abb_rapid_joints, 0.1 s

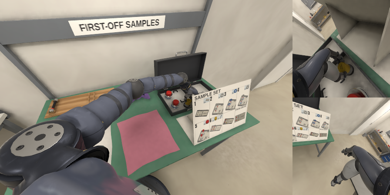R joints 2 77 45 115 84 -103 16, 387 -472 1225, 0 0 -100, 100 0 0, 96, tips 15 -12 123, 21 106 124, 4 106 125, -13 107 122, -28 104 102. L joints 74 12 -81 45 90 -47 -26, 708 32 916, 1 -1 -100, -62 78 -1, 31, tips 15 -22 124, 24 -67 125, 6 -68 125, -10 -43 56, -22 -42 50. Torso joints 748. Base. Head 32 46. Camera 119 42 1460, 59 36 -72, 52 -85 0
T_ROB_R: MoveAbsJ [2.3,76.8,45.0,114.9,84.1,-103.2,15.7], vmax, fine, tool0;
T_ROB_R: g_MoveTo 96.0;
T_ROB_R: Set_thumb [14.9,-12.0,123.1];
T_ROB_R: Set_index [21.1,105.6,124.2];
T_ROB_R: Set_middle [3.9,106.3,125.3];
T_ROB_R: Set_ring [-12.6,106.7,121.6];
T_ROB_R: Set_little [-28.2,104.4,102.2];
T_ROB_L: MoveAbsJ [73.5,11.8,-81.5,44.6,90.5,-47.1,-25.7], vmax, fine, tool0;
T_ROB_L: g_MoveTo 30.6;
T_ROB_L: Set_thumb [14.7,-22.2,124.3];
T_ROB_L: Set_index [23.9,-67.2,125.1];
T_ROB_L: Set_middle [5.5,-68.4,125.1];
T_ROB_L: Set_ring [-9.8,-43.3,55.7];
T_ROB_L: Set_little [-21.9,-42.0,50.5];
Set_torso [747.5];
Set_base [0.0,0.0,0.0];
Set_head [31.6,45.9];

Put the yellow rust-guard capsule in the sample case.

T_ROB_L: MoveAbsJ [73.3,12.0,-81.5,44.9,90.3,-46.9,-25.5], vmax, fine, tool0;
T_ROB_L: g_MoveTo 15.6;
T_ROB_L: Set_thumb [16.7,-39.2,120.3];
T_ROB_L: Set_index [22.7,-59.9,123.7];
T_ROB_L: Set_middle [5.4,-59.5,122.1];
T_ROB_L: Set_ring [-9.9,-43.5,55.6];
T_ROB_L: Set_little [-21.6,-42.1,50.4];
